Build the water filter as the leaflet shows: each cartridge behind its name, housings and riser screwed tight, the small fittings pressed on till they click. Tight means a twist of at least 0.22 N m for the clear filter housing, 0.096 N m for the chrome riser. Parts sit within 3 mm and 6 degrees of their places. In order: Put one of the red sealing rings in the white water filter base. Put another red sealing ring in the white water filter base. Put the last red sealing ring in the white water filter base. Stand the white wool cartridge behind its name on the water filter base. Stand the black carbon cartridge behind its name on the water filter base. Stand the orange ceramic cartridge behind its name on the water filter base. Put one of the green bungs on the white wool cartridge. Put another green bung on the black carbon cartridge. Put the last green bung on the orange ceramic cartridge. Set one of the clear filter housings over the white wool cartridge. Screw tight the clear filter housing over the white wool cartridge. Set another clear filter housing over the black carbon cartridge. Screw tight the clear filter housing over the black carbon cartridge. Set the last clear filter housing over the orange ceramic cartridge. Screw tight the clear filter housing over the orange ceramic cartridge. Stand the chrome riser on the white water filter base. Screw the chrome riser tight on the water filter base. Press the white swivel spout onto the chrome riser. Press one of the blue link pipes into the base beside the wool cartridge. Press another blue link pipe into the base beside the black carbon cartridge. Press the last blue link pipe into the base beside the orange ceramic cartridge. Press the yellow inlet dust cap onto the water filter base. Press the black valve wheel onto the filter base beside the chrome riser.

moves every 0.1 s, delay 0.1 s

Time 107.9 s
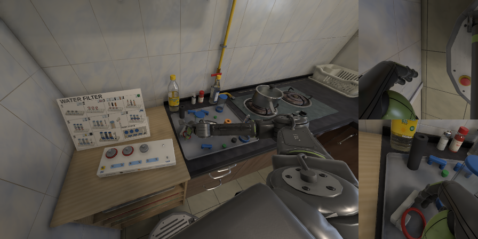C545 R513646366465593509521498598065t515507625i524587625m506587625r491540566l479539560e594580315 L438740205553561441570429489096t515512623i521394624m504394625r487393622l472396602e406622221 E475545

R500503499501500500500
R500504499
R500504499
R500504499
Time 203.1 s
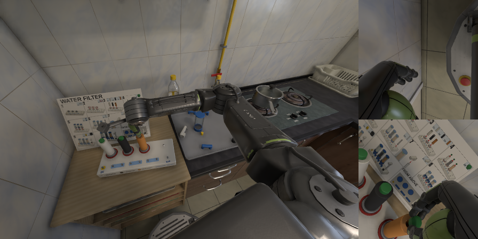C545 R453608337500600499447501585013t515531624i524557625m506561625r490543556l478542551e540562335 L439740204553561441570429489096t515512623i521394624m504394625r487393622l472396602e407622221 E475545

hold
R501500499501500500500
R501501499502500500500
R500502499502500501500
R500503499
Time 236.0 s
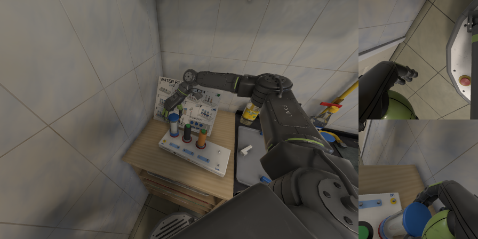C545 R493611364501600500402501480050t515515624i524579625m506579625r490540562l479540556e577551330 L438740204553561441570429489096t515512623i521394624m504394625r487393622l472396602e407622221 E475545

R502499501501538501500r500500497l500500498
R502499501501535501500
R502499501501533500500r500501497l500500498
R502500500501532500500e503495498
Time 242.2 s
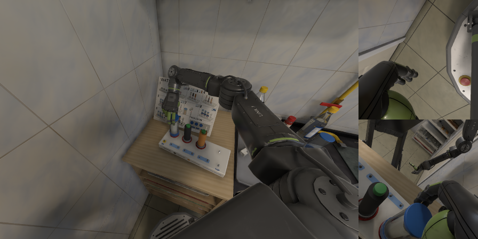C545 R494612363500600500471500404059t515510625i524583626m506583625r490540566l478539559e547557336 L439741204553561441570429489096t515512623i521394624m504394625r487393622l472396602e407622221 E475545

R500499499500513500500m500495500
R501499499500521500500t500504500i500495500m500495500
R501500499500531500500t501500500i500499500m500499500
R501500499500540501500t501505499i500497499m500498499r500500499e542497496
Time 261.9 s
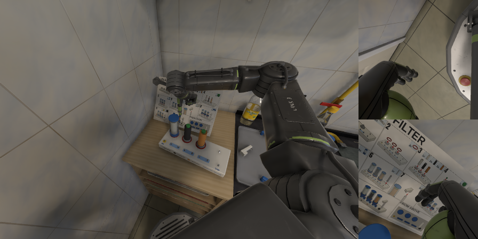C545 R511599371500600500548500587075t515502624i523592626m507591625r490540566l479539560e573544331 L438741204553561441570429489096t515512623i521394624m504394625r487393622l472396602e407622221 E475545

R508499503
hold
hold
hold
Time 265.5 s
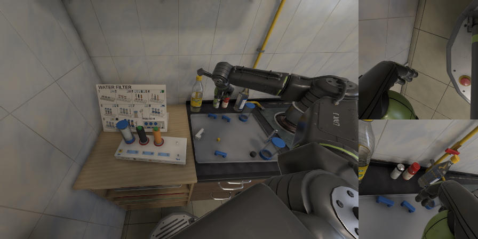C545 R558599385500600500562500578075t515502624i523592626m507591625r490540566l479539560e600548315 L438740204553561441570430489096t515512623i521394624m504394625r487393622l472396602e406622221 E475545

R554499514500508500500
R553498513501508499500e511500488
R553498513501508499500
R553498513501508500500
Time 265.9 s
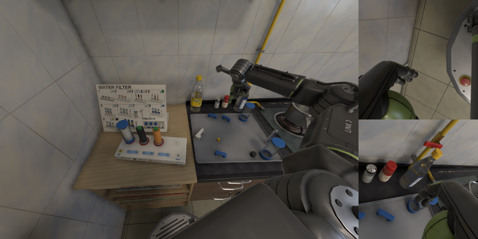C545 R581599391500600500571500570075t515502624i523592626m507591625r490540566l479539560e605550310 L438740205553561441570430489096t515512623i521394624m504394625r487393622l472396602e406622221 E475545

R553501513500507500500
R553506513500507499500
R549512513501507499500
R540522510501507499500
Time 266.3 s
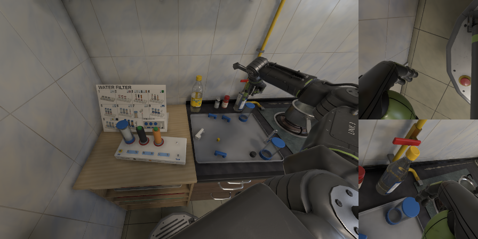C545 R607602398500600499579501561075t515502624i523592626m507591625r490540566l479539560e606551309 L438740205553561441570430489096t515512623i521394624m504394625r487393622l472396602e406622221 E475545

R529529507501507499500
R515529504501505499500e491504507
R506524501501503500500
R501512499501502500500
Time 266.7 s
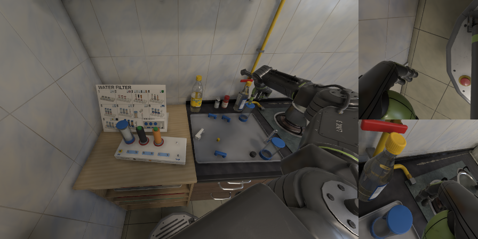C545 R618614401500600499584500554075t515502624i523592626m507591625r490540566l479539560e603553312 L438740204553561441570430489096t515512623i521394624m504394625r487393622l472396602e406622221 E475545

R500503498
hold
hold
hold
hold
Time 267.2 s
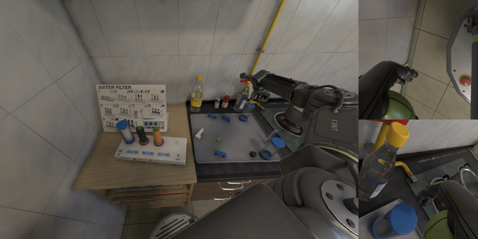C545 R618616401500600500585500553075t515502624i523592626m507591625r490540566l479539560e603554312 L438740204553561441570430489096t515512623i521394624m504394625r487393622l472396602e406622221 E475545

R498498499
hold
hold
hold
R497501504
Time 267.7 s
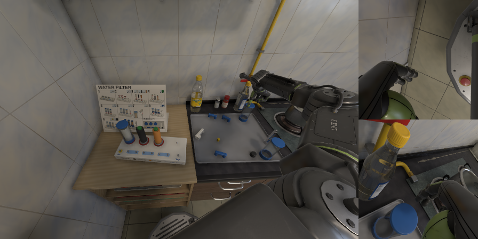C545 R618616401500600500585500553075t515502624i523592626m507591625r490540566l479539560e603554312 L438740204553561441570430489096t515512623i521394624m504394625r487393622l472396602e406622221 E475545

R496504510
R496509508
R498513502
R499513499
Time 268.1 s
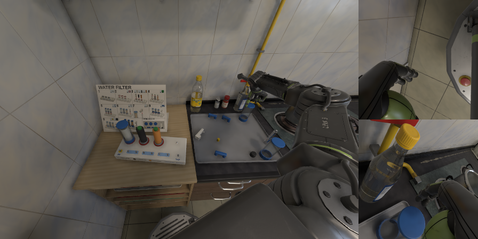C545 R617620404500600500585500553075t515502624i523592626m507591625r490540566l479539560e600555316 L438740204553561441570429489096t515512623i521394624m504394625r487393622l472396602e406622221 E475545

R500511498
hold
hold
R499498499
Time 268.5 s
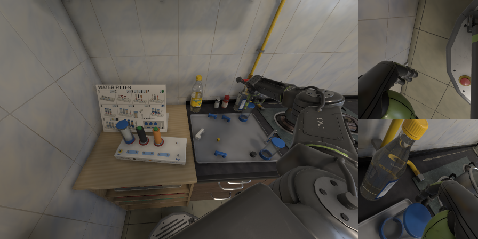C545 R617624404500600500585500553075t515502624i523592626m507591625r490540566l479539560e599557316 L438740204553561441570429489096t515512623i521394624m504394625r487393622l472396602e406622221 E475545

hold
Rt500507501i500496500m500495500
hold
Rt500505500i500496500m500495500
Rt500503500i500496500m500495500
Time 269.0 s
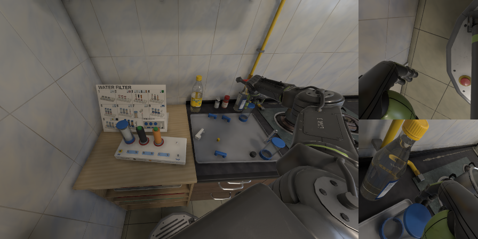C545 R617624404500600500585500553065t515508625i523588626m507587625r490540566l479539560e598557317 L438740204553561441570430489096t515512623i521394624m504394625r487393622l472396602e406622221 E475545

Rt500502500i500496500m500495500
Rt500503500i500496500m500495500
Rt500503500i500496500m500495500
Rt500503500i500495500m500495500
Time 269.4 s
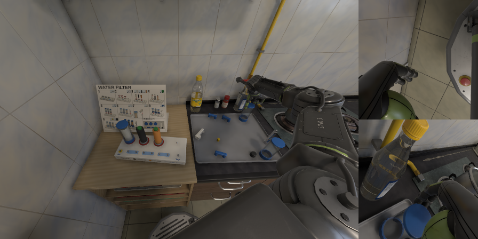C545 R617624404500600500585500553056t515511625i523583626m507581626r490540566l479539560e598557317 L438740204553561441570430489096t515512623i521394624m504394625r487393622l472396602e406622221 E475545

Rt500504500i500495500m500498500
Rt500499500i500495500m499500500
Ri500495500
Rt500503499i500499499m500497499
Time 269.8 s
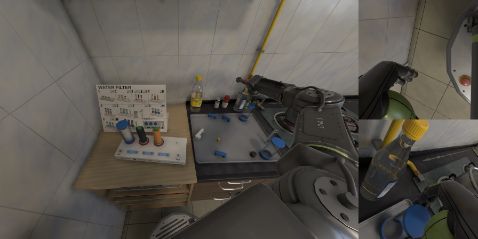C545 R617624404500600500585500553053t515511625i523578626m506579626r490540566l479539560e598557317 L438740204553561441570430489096t515512623i521394624m504394625r487393622l472396602e406622221 E475545

Rt501513498i500497499m500494498r500501498l500500498
Rt501521497i500494499m500491498r500500497
R500496498t501521497i499491499m500490498r500500497l501500497
R500485498500498500500i499489498m500488497r500500497
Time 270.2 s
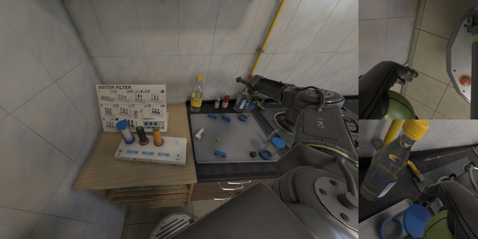C545 R617624404500600500585500553049t515514624i524577625m506579625r490540564l479539557e599556316 L438740204553561441570430489096t515512623i521394624m504394625r487393622l472396602e406622221 E475545

R499472499500496500500t501520497r500500497l501501498
R497459498500492500500i499489499r500500497l500500498
R494452497500487500500i499490499r500500497l500500498
R491450495500483500500
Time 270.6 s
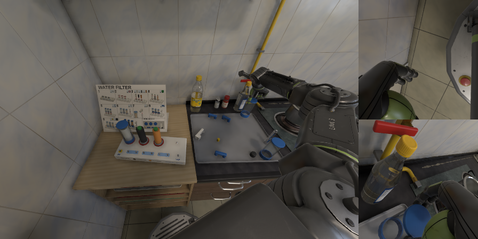C545 R616609404500600500578500563049t515514624i524577625m506578625r490540560l479540555e603552312 L438740204553561441570429489096t515512623i521394624m504394625r487393622l472396602e406622221 E475545

R488452494500482500500r500501497l500501498
R486458494500481500500
R483463494499481500500
R480468493499481500500r500501499l500501498
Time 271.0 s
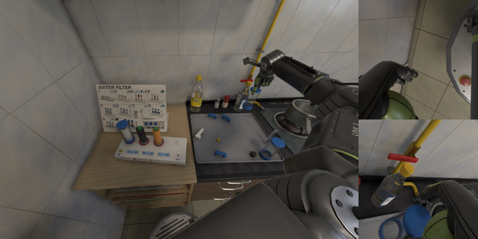C545 R610591402500600500558500582049t515514624i524577625m506578625r490541558l479541553e608550307 L438740204553561441570430489096t515512623i521394624m504394625r487393622l472396602e406622221 E475545

R478471492500481500500
R477475491500481501500
R476478490500481501500r499501499
R475481489500482500500e503494495
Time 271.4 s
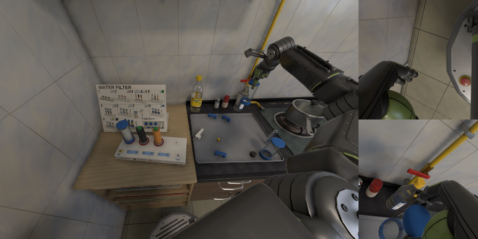C545 R602581399500600500536500593049t515514624i524577625m506578625r490542557l478542551e610549304 L438740204553561441570430489096t515512623i521394624m504394625r487393622l472396602e406622221 E475545

R472483489500482500500e503496496
R471485489499481501500e501498498
R470489489499481500500
R468489489500481500500
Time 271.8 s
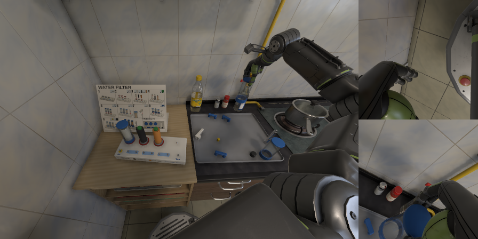C545 R588574395501600500505500600049t515514624i524577625m506578625r490542556l478542551e611548302 L438740205553561441570430489096t515512623i521394624m504394625r487393622l472396602e406622221 E475545

R467491487500481501500
R466494487500481501500
R465496487500482500500
R463497486500481500500
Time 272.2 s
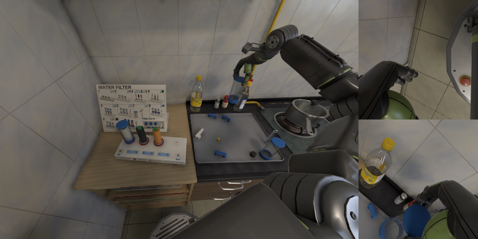C545 R576572390501600501480500598049t515514624i524577625m506578625r490542556l478542551e611548302 L438740205553561441570430489096t515512623i521394624m504394625r487393622l472396602e406622221 E475545

R462498486499481501500
R462499486499481501500
R462498486500481500500
R463499485500481500500
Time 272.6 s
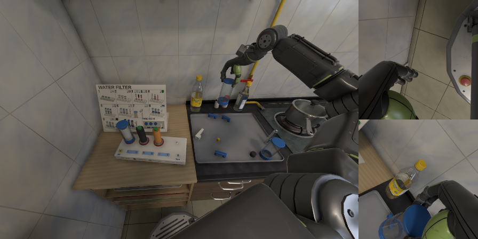C545 R558572384501600500450500587049t515514624i524577625m506578625r490542556l478542551e609547305 L438740204553561441570430489096t515512623i521394624m504394625r487393622l472396602e406622221 E475545

R463499486500482500500e494494506
R463499486500482501500
R463498486500481501500
R462498485499481500500
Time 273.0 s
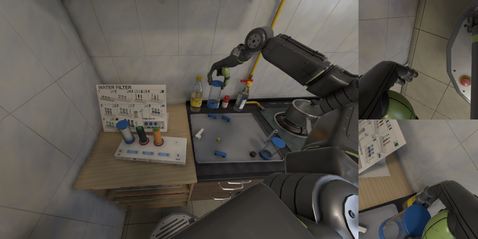C545 R542572379500600501428500570049t515514624i524577625m506578625r490542556l478542551e606545309 L438740205553561441570430489096t515512623i521394624m504394625r487393622l472396602e406622221 E475545

R462498485500481500500
R462499485500482500500
R462499485500482500500
R462499485500481500500e482492514
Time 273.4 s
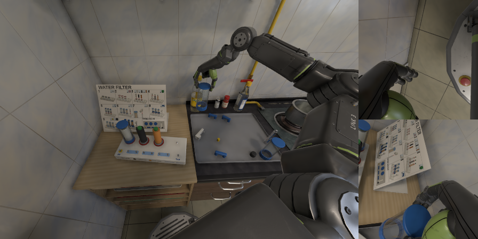C545 R526572373501600501412501547049t515514624i524577625m506578625r490542556l478542551e599543315 L438740204553561441570429489096t515512623i521394624m504394625r487393622l472396602e406622221 E475545

R462499486500481501500
R461498485500481501500
R460498485499482500500
R459499485500482500500
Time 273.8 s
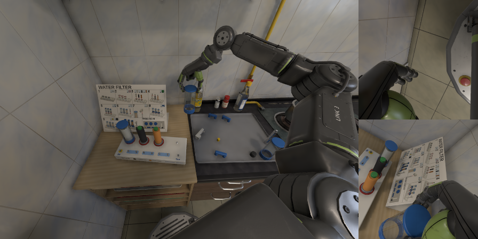C545 R509572368501600500402501520049t515514624i524577625m506578625r490542556l478542551e590541322 L438740204553561441570429489096t515512623i521394624m504394625r487393622l472396602e406622221 E475545

R459499484500481500500
R459499483500481500500e467495516
R457499483500481501500e466495514
R456499483500482501500
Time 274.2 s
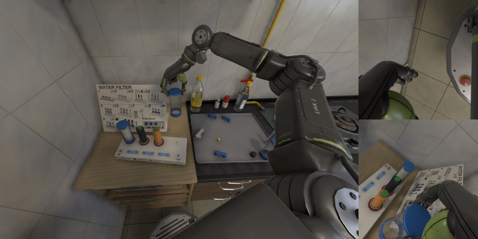C545 R491572361500600500400500492049t515514624i524577625m506578625r490542556l478542551e576539329 L438741204553561441570429489096t515512623i521394624m504394625r487393622l472396602e407622221 E475545

R455499483500482500500
R453499482500482500500
R451500481500483500500e451498508
R450501481500484500500e448498505
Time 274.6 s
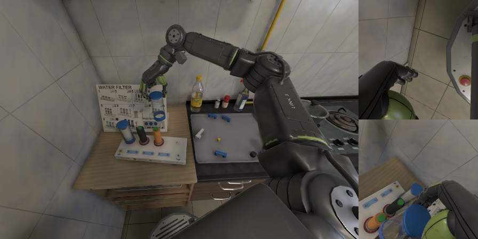C545 R474572356500600500405500468049t515514624i524577625m506578625r490542556l478542551e562539333 L439740204553561441570429489096t515512623i521394624m504394625r487393622l472396602e407622221 E475545

R451504481501484500500e446501502
R457509482501484500500e448506500
R465513486500484500500e455508496
R478514491500486501500
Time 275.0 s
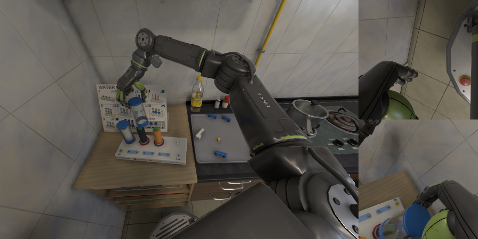C545 R452576348501600500417501444049t515514624i524577625m506578625r490542556l478542551e536541334 L439741204553561441570429489096t515512623i521394624m504394625r487393622l472396602e407622221 E475545

R491513495500490501500
R499507498500495501500
hold
hold
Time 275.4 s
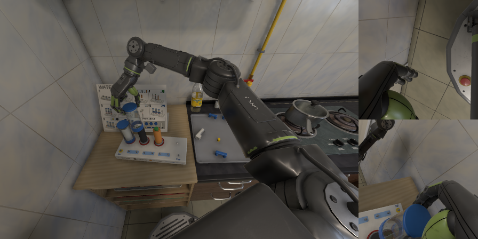C545 R449580347500600500423500436049t515514624i524577625m506578625r490542556l478542551e531543333 L439741204553561441570429489096t515512623i521394624m504394625r487393622l472396602e407622221 E475545

R501499499
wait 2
R502499499
R503499500
R503499500
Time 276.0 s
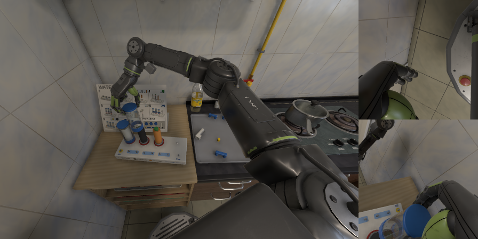C545 R449581347500600500423500436049t515514624i524577625m506578625r490542556l478542551e531543333 L439741204553561441570429489096t515512623i521394624m504394625r487393622l472396602e407622221 E475545

hold
hold
R503509503
R504520506
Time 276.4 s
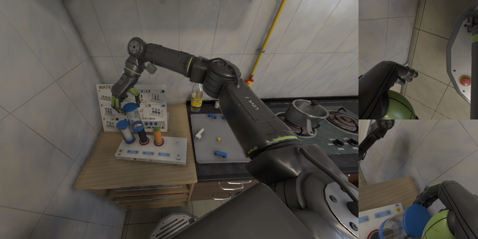C545 R450581347500600500423500436049t515514624i524577625m506578625r490542556l478542551e531543333 L439741204553561441570429489096t515512623i521394624m504394625r487393622l472396602e407622221 E475545

R504530505500499499500
R503535502
R502538500e501518501
R502536499e502516501
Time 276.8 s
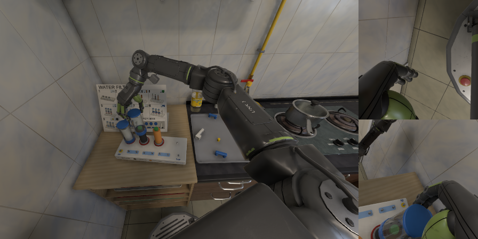C545 R450593349501600500423501436049t515514624i524577625m506578625r490542556l478542551e532550334 L439741204553561441570429489096t515512623i521394624m504394625r487393622l472396602e407622221 E475545

R502531499e501515500
R501524499
R501513500
R501503499
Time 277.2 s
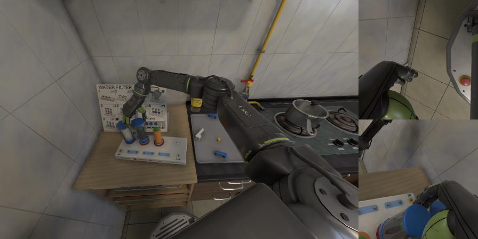C545 R451608349501600500423501436049t515514624i524577625m506578625r490542556l478542551e532557334 L439741204553561441570429489096t515512623i521394624m504394625r487393622l472396602e407622221 E475545

hold
hold
hold
hold
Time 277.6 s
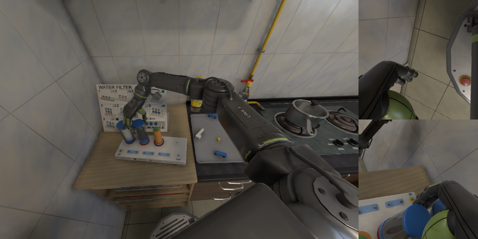C545 R451608349501600500423501436049t515514624i524577625m506578625r490542556l478542551e532557334 L439741204553561441570429489096t515512623i521394624m504394625r487393622l472396602e407622221 E475545

R501500500
R499501500
R499503500
R500504500
R501504499
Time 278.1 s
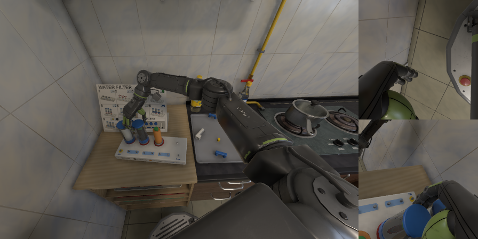C545 R450609350501600500423501436049t515514624i524577625m506578625r490542556l478542551e531558334 L439741204553561441570429489096t515512623i521394624m504394625r487393622l472396602e407622221 E475545

R501504499
R501504499
R500506499
R500499499
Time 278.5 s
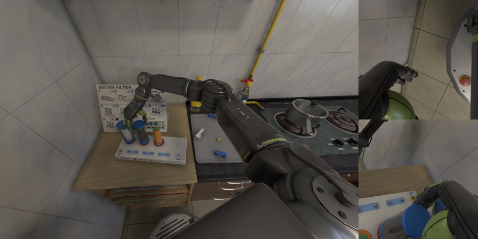C545 R450610350500600500423500436049t516513624i524575625m506576625r490542556l478542551e531559334 L438741204553561441570429489096t515512623i521394624m504394625r487393622l472396602e407622221 E475545

hold
hold
R500499499
hold
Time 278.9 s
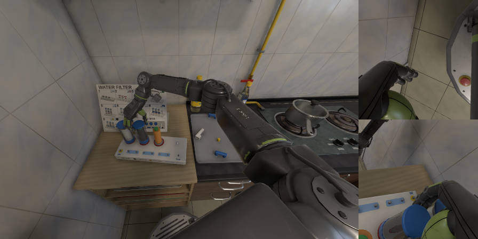C545 R450610350501600500423500436049t516512624i524575625m506576625r490542556l478542551e531559334 L439741204553561441570429489096t515512623i521394624m504394625r487393622l472396602e407622221 E475545

hold
R499499499501506501500t500521497m500491499r500501499
R499500499501514501500t500519498i499493499m500492499
R500500500501525500500t500518498m500493499
R500500500500533500500t500517498i499494499m500494499e527486504
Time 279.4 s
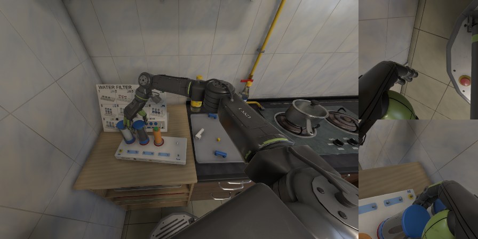C545 R450610350500600500415500447049t516512624i524575625m507576625r490543556l478542551e537558335 L439741204553561441570429489096t515512623i521394624m504394625r487393622l472396602e407622221 E475545

R500500501501537501500
R501500501501538501500t499516498e518473501
R501500501501537501500i499495499
R501499502500535500500
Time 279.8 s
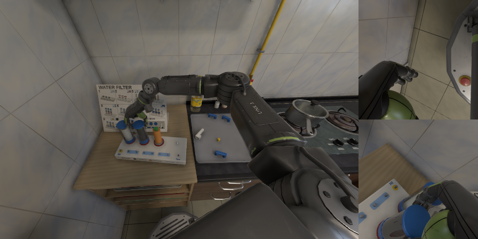C545 R450610350500600501400500492049t516512624i524576625m507577625r490543556l478542551e544550336 L438741205553561441570429489096t515512623i521394624m504394625r487393622l472396602e407622221 E475545

R502499502500533500500
R502500501500533500500t500515498e496488498
R501500500500536500500e495509501
R501500500501540500500e492524503
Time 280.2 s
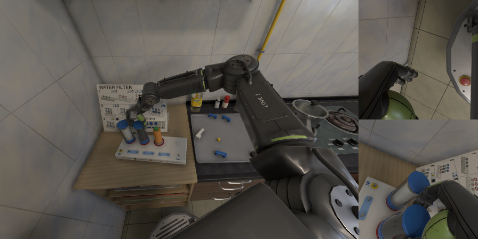C545 R450610350501600500411501546049t516513624i524576625m507577625r490543556l478542551e544542335 L439741205553561441570429489096t515512623i521394624m504394625r487393622l472396602e407622222 E475545

R502500500501545500500
R502500500501549501500
R502499500501552500500
R502499500501553500500e455502490
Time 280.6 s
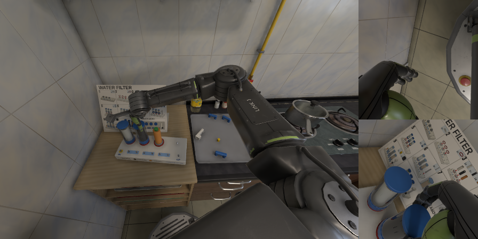C545 R450611351500600500460500592049t516513624i524576625m507577626r490543556l478542551e533548334 L439741204553561441570429489096t515512623i521394624m504394625r487393622l472396602e408622221 E475545

R502499499501553500500
R502498499501552501500e454501484
R502498499501552501500
R502497498501552501500
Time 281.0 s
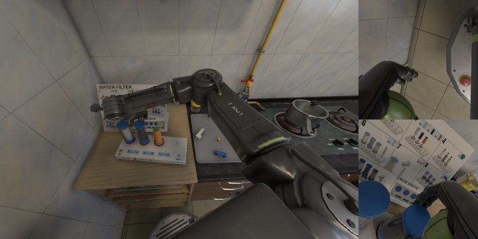C545 R451611351500600500527500596049t516513624i524577625m507578626r490543556l478542551e519548330 L439741204553561441570429489096t515512623i521394624m504394625r487393622l472396602e407622221 E475545

R502497498501547500500
R502497497501537500500
R502497497501524500500
R502497497500511500500
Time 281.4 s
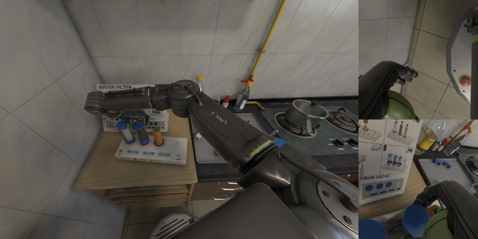C545 R451611350501600500584499554049t516514624i524577625m507578626r490543556l478542551e502554321 L439741204553561441570429489096t515512623i521394624m504394625r487393622l472396602e408622221 E475545

hold
hold
R502498499500500500500t498513499i499492499
hold
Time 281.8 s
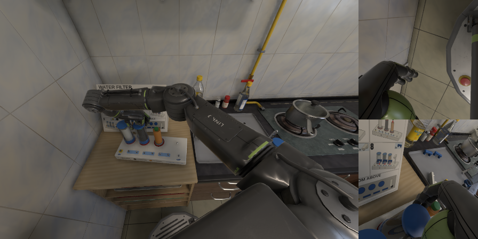C545 R451611350501600500587499549049t517513624i524577625m507578626r490543556l478542551e502554320 L439741204553561441570429489096t515512623i521394624m504394625r487393622l472396602e408622221 E475545

hold
hold
R502498498500492501500t499511499i499494499m499493498
R501498498500485501500t499505500i499498500m500497499
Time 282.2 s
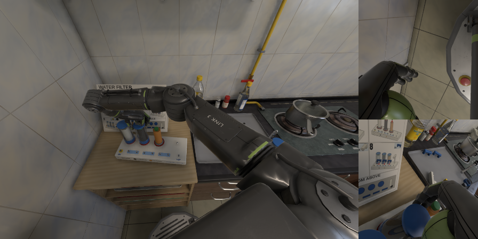C545 R451611350501600500587499549049t517513624i524577625m507578626r490543556l478542551e503554321 L439741204553561441570429489096t515512623i521394624m504394625r487393622l472396602e408622221 E475545

R501498499500475501500t500499500i500501500m500501500
R501498499500464500500t499497500i500502500m500503500
R501499500500455499500t499495500i500504500m500504500e532487517
R501500500500450499500m500504500
